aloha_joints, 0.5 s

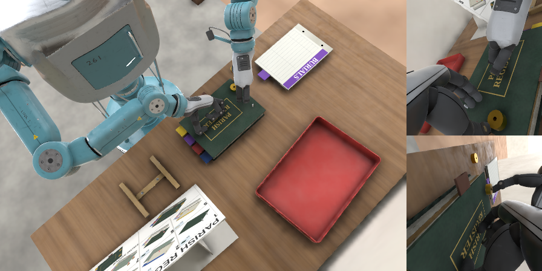R joints 83 10 -85 101 41 -54 -8, 503 127 859, 58 5 -81, -8 100 1, 30, tips 14 16 107, 16 78 107, 6 44 75. L joints 104 76 -101 128 65 -45 31, 480 251 882, 6 -4 -100, -86 51 -7, 34, tips 13 -22 124, 24 -71 125, 7 -71 125. Torso joints 213. Base. Camera 806 -39 1711, -32 13 -94, 61 79 -10
[1.813, 1.327, -1.756, 2.240, 1.128, -0.794, 0.547, 0.36, 0.013, -0.022, 0.124, 0.024, -0.071, 0.125, 0.007, -0.071, 0.125, 1.441, 0.173, -1.484, 1.764, 0.709, -0.946, -0.144, 0.31, 0.014, 0.016, 0.107, 0.016, 0.078, 0.107, 0.006, 0.044, 0.075, 0.213, 0.000, 0.000, 0.000]

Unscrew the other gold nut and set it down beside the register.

[1.813, 1.338, -1.748, 2.312, 1.122, -0.870, 0.591, 0.36, 0.016, -0.022, 0.124, 0.023, -0.072, 0.125, 0.007, -0.071, 0.125, 1.433, 0.173, -1.492, 1.755, 0.706, -0.940, -0.147, 0.31, 0.016, 0.016, 0.108, 0.016, 0.078, 0.108, 0.006, 0.044, 0.074, 0.212, 0.000, 0.000, 0.000]
